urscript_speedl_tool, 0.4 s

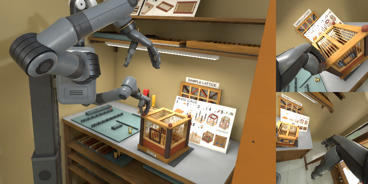R 21 147 875, 0 100 0, 98 0 21, 96, tips 17 -13 122, 29 106 123, 6 107 125, -18 107 121. L 65 507 1263, 3 100 2, -77 4 -63, 10, tips 15 -33 123, 25 -58 125, 6 -60 124, -14 -42 57. Camera 1588, 2 29 96, 100 -6 0

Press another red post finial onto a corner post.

speedl(in_tool([0.000, 0.000, 0.000, 0.00, 0.00, 0.00]), a=5) # right
rq_move(0) # right
set_thumb([0.000, 0.000, 0.000]) # right
set_index([0.000, 0.000, 0.000]) # right
set_middle([0.000, 0.000, 0.000]) # right
set_ring([0.000, 0.000, 0.000]) # right
speedl(in_tool([0.002, 0.000, -0.012, 0.01, 0.01, 0.01]), a=5) # left
rq_move(255) # left
set_thumb([0.000, 0.000, 0.000]) # left
set_index([0.000, 0.000, 0.000]) # left
set_middle([0.000, 0.000, 0.000]) # left
set_ring([0.000, 0.000, 0.000]) # left
